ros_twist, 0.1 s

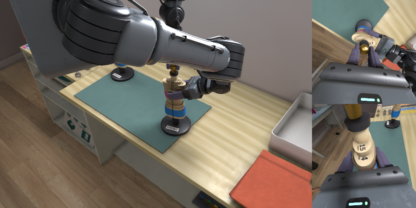R 342 130 215, -63 65 -43, 72 69 0, 62. L 345 134 338, 0 0 -100, 78 -62 0, 28. Base. Camera -22 -716 948, 24 72 -65, 93 -37 -7

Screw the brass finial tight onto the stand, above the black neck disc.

right_twist: {linear: {x: 0.001, y: 0.000, z: 0.000}, angular: {x: 0.00, y: 0.01, z: 0.06}}
right_gripper: {position: 0.052}
left_twist: {linear: {x: 0.003, y: 0.000, z: 0.003}, angular: {x: 0.00, y: 0.00, z: -1.99}}
left_gripper: {position: 0.001}
cmd_vel: {linear: {x: 0.000, y: 0.000}, angular: {z: 0.00}}
